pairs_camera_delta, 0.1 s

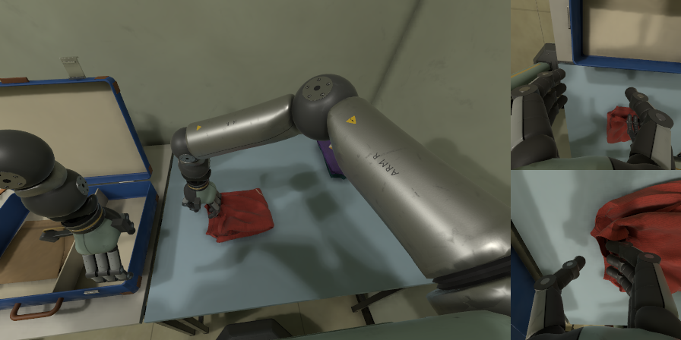R -170 127 714, -9 62 78, 100 3 8, 32, tips 0 -25 145, 23 24 147, 0 24 147, -23 23 147. L -309 191 509, -1 67 74, -12 -74 67, 91, tips 0 56 145, 23 -53 147, 0 -54 147, -23 -54 147. Base. Head -7 49. Camera 1431, 0 -66 -75

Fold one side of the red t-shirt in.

R: position x=-4 y=-7 z=-8 rotation rx=-0.4 ry=-0.3 rz=+0.3 grip=+2 thumb thumb_x=+0 thumb_y=+0 thumb_z=+0 index index_x=+0 index_y=+1 index_z=+0 middle middle_x=+0 middle_y=+1 middle_z=+0 ring ring_x=+0 ring_y=+1 ring_z=+0 | L: position x=+0 y=+0 z=+0 rotation rx=+0.0 ry=-0.1 rz=+0.1 grip=-1 thumb thumb_x=+0 thumb_y=+0 thumb_z=+0 index index_x=+0 index_y=+0 index_z=+0 middle middle_x=+0 middle_y=+0 middle_z=+0 ring ring_x=+0 ring_y=+0 ring_z=+0 | base forward=+0 left=+0 turn_left=+0.0 | head pan=+0.1 tilt=-0.1
